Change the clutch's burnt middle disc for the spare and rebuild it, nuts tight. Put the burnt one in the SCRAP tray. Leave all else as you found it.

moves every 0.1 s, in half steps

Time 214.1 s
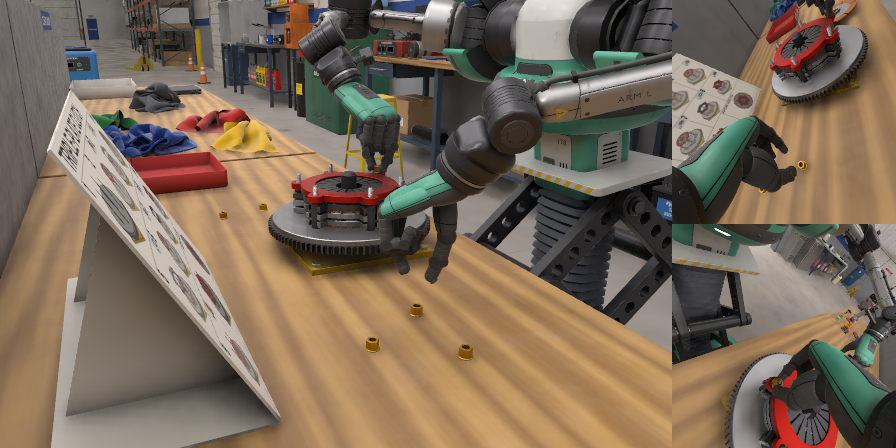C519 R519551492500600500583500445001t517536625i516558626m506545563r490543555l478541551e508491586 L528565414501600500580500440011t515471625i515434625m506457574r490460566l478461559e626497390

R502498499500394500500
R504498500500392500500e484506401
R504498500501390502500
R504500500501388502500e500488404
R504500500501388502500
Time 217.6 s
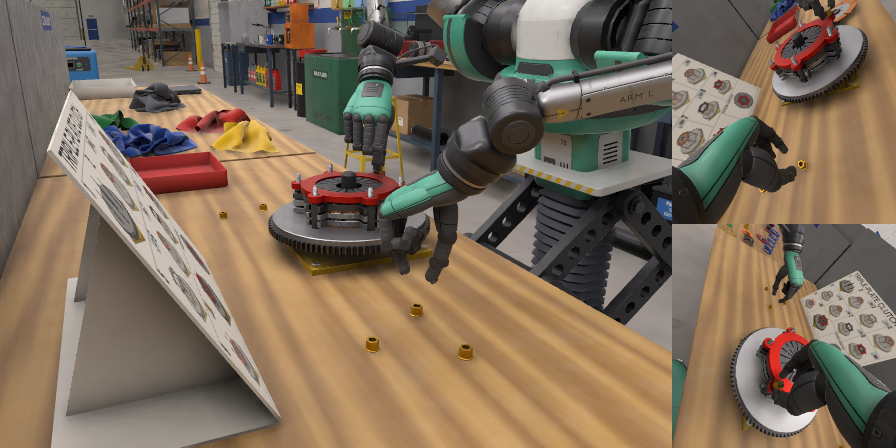C519 R520551492500600501474501403009t515530625i515564625m507544574r490540566l479539560e524455585 L528565414500600500580500440011t515471625i515434625m506457574r490460566l478461559e626497390

R501502502502572499500e460562515
R497498499500588500500e454566496
R497498499501598502500
R499498498501602502500
R503498496501602502500
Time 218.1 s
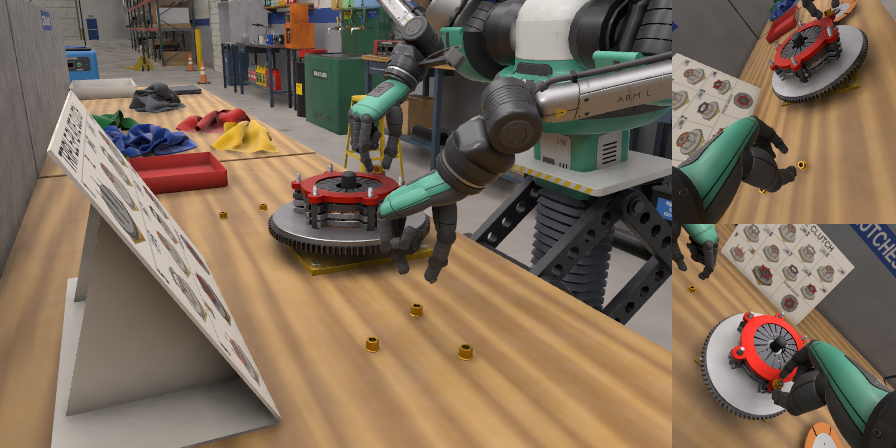C519 R520551492500600499411500455009t515530625i515564625m507544574r490540566l479539560e515464578 L528565414501600500580500440011t515471625i515434625m506457574r490460566l478461559e626497390

R504500498503604501500e494486387
R503502501504606498500
R501502502504608498500e506502399
R503502501504608498500
R503500501504608500500
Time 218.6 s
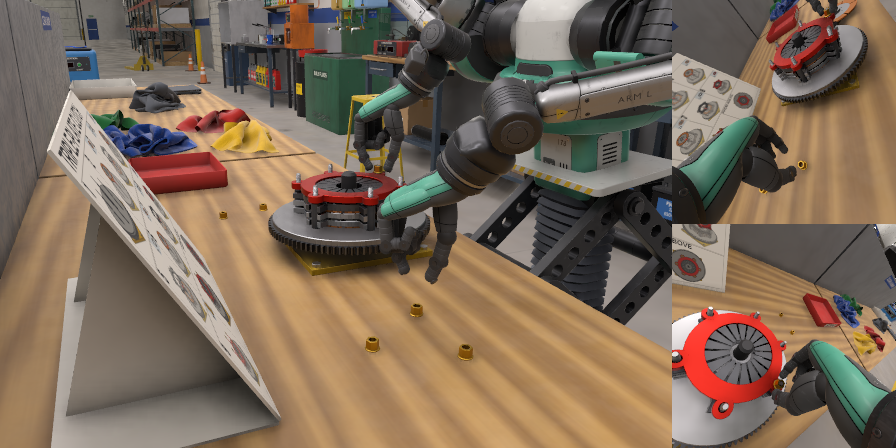C519 R520551492500600499412500548009t515530625i515564625m507544574r490540566l479539560e515464553 L528565414501600500580500440011t515471625i515434625m506457574r490460566l478461559e626497390

R503500501504608498500e507514439
R504500503502588499500
R503500501502548499500
R503500501
hold
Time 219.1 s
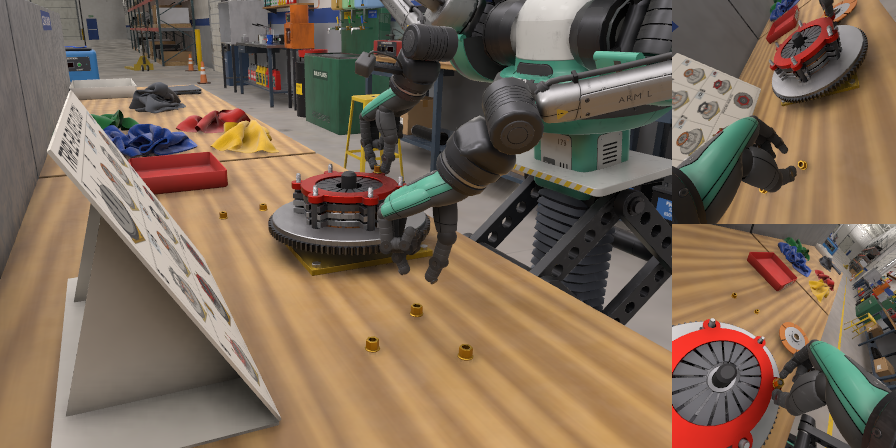C519 R520551492500600500447500585009t515530625i515564625m507544574r490540566l479539560e516467544 L528565414501600500580500440011t515471625i515434625m506457574r490460566l478461559e626497390

hold
Rt500506500i500496501
R500500500500498500500
R501500502500496500500t500506500i501495500
R501500502500494500500t500505500i500496500
R500500500500486500500t500503499i501494499
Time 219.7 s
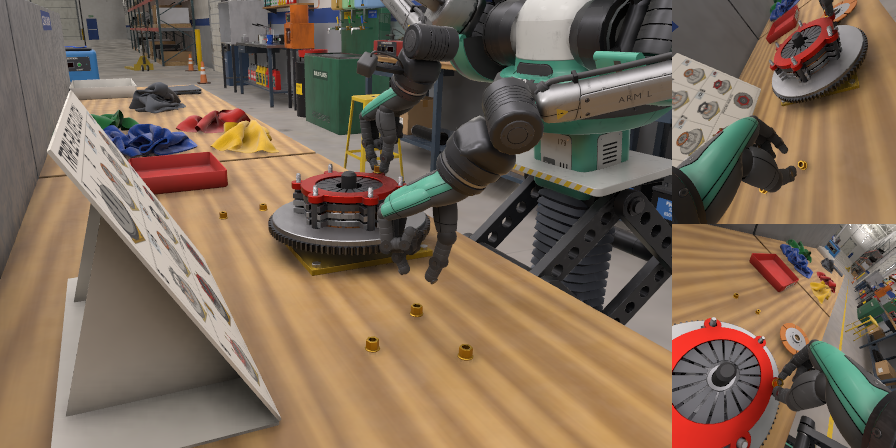C519 R520551492500600500444500583003t515535625i516560626m507544574r490540566l479539560e516466544 L528565414501600500580500440011t515471625i515434625m506457574r490460566l478461559e626497390

R502500499500472500500t501509497i502489497m500500499r500501498l500501498e504488507
R501500502499440498500t502514495i503484494m500500497r500500497l500500497
R501500502497408499500t502514495i503483494l501500497
R500498500498394501500t501514495m500500497r500500497l501500497e498478563
R500498500498394501500i502485494m500500497r500500497
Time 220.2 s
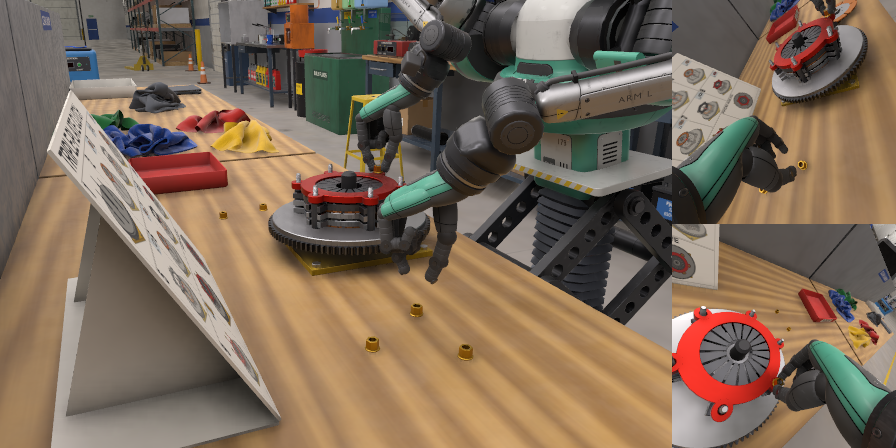C519 R520551493500600500406500535000t516536624i516559626m507544571r490540563l479539556e516462553 L528565414501600500580500440011t515471625i515434625m506457574r490460566l478461559e626497390

R499498498498394501500t500514495m500500497l500500498e498488588
R499498498498396501500m500500497r500500497l500500498
R500498500498400501500e501508605
R498498501498404501500t502514495m500500497r500501497l500501498
R499496498498410501500e510520593
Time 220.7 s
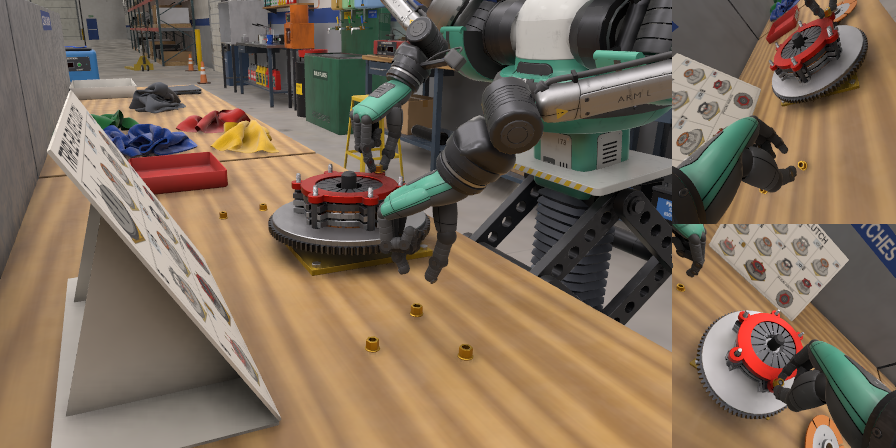C519 R520551493500600501416500445000t515536624i516559626m507544567r491540559l479540553e516463578 L528565414500600500580500440011t515471625i515434625m506457574r490460566l478461559e626497390

R499496498497416499500e509532586
R499498498497422499500m500500497r499501499l500501499e501552577
R499498498498426501500e499552560
R500498500500428500500e498548542
R499498498500430500500m500501499r500501499l500501499
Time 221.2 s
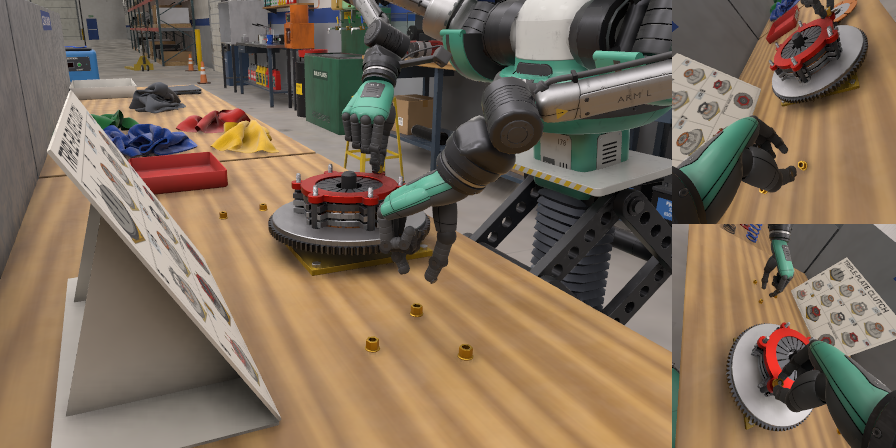C519 R520551492500600501473501404001t516536624i516558626m507544563r490541557l478541552e516474595 L528565414501600500580500440011t515471625i515434625m506457574r490460566l478461559e626497390

R499498498498430501500e493542516
R501496497497428499500
R500498500497424499500
R500498500498418501500
R502498499500410500500
